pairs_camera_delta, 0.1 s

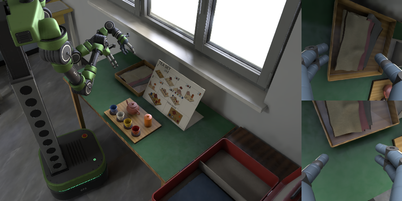R -275 -269 1976, 39 70 60, 42 44 -79, 86, tips 0 -52 146, 12 51 147, -12 51 147. L -160 -363 2068, 43 72 54, 65 17 -74, 86, tips 0 52 145, 12 -51 147, -12 -51 146. Base. Camera 1338, 0 -73 -69

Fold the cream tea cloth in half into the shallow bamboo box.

R: position x=-12 y=-4 z=-22 rotation rx=-0.2 ry=+0.0 rz=+0.1 grip=+10 thumb thumb_x=+0 thumb_y=-6 thumb_z=+0 index index_x=+0 index_y=+6 index_z=+0 middle middle_x=+0 middle_y=+6 middle_z=+0 | L: position x=-32 y=-11 z=-14 rotation rx=-0.1 ry=+0.0 rz=+0.2 grip=+9 thumb thumb_x=+0 thumb_y=+6 thumb_z=+0 index index_x=+0 index_y=-6 index_z=+0 middle middle_x=+0 middle_y=-6 middle_z=+0 | base forward=+0 left=+0 turn_left=+0.0
